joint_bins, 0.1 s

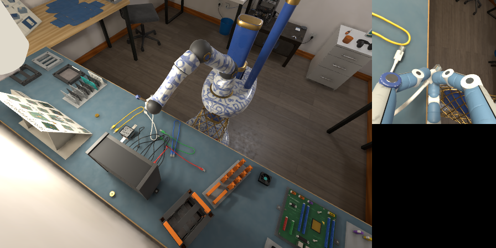R joints 26 43 0 92 138 -70 23, 387 -340 102, -51 -45 -73, -83 49 27, 7, tips 0 -14 145, 4 3 141, -13 7 146. Torso joints 514. Base. Camera 915 93 953, -49 -18 -85, -44 89 7

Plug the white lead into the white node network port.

130 112 129 144 120 143 125 0 128 129 128 127 127 127 129 128 127 128 128 128 128
